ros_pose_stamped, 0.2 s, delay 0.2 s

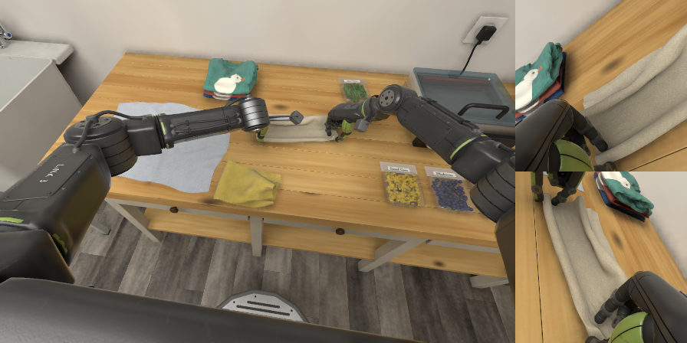R 647 -155 856, 0 1 -100, 63 77 1, 7, tips 15 31 124, 15 63 126, 6 43 74, -10 40 67, -22 39 59. L 606 73 856, 1 -1 -100, -99 -14 -1, 4, tips 15 -34 125, 15 -63 126, 7 -43 75, -10 -40 66, -21 -39 60. Base. Head 8 56. Camera 106 10 1427, 55 8 -83, 14 -99 0
right_pose: {position: {x: 0.6473, y: -0.1553, z: 0.8559}, orientation: {x: 0.336, y: 0.942, z: 0.005, w: 0.000}}
right_gripper: {position: 0.0072}
right_thumb: {thumb_x: 0.0150, thumb_y: 0.0310, thumb_z: 0.1243}
right_index: {index_x: 0.0151, index_y: 0.0631, index_z: 0.1261}
right_middle: {middle_x: 0.0062, middle_y: 0.0434, middle_z: 0.0745}
right_ring: {ring_x: -0.0098, ring_y: 0.0403, ring_z: 0.0665}
right_little: {little_x: -0.0215, little_y: 0.0392, little_z: 0.0594}
left_pose: {position: {x: 0.6059, y: 0.0728, z: 0.8560}, orientation: {x: 0.754, y: -0.657, z: 0.007, w: 0.001}}
left_gripper: {position: 0.0037}
left_thumb: {thumb_x: 0.0154, thumb_y: -0.0344, thumb_z: 0.1248}
left_index: {index_x: 0.0154, index_y: -0.0630, index_z: 0.1256}
left_middle: {middle_x: 0.0066, middle_y: -0.0433, middle_z: 0.0746}
left_ring: {ring_x: -0.0096, ring_y: -0.0401, ring_z: 0.0663}
left_little: {little_x: -0.0215, little_y: -0.0388, little_z: 0.0600}
base: {forward: 0.0000, left: 0.0000, turn_left: 0.000}
head: {pan: 0.141, tilt: 0.977}

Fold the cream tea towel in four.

right_pose: {position: {x: 0.6465, y: -0.1566, z: 0.8532}, orientation: {x: 0.336, y: 0.942, z: 0.002, w: -0.001}}
right_gripper: {position: 0.0001}
right_thumb: {thumb_x: 0.0150, thumb_y: 0.0374, thumb_z: 0.1243}
right_index: {index_x: 0.0164, index_y: 0.0537, index_z: 0.1256}
right_middle: {middle_x: 0.0058, middle_y: 0.0436, middle_z: 0.0744}
right_ring: {ring_x: -0.0098, ring_y: 0.0404, ring_z: 0.0666}
right_little: {little_x: -0.0214, little_y: 0.0393, little_z: 0.0600}
left_pose: {position: {x: 0.6054, y: 0.0731, z: 0.8540}, orientation: {x: 0.754, y: -0.657, z: 0.005, w: 0.003}}
left_gripper: {position: 0.0000}
left_thumb: {thumb_x: 0.0149, thumb_y: -0.0433, thumb_z: 0.1249}
left_index: {index_x: 0.0163, index_y: -0.0535, index_z: 0.1258}
left_middle: {middle_x: 0.0065, middle_y: -0.0433, middle_z: 0.0747}
left_ring: {ring_x: -0.0096, ring_y: -0.0401, ring_z: 0.0664}
left_little: {little_x: -0.0209, little_y: -0.0387, little_z: 0.0593}
head: {pan: 0.139, tilt: 0.976}
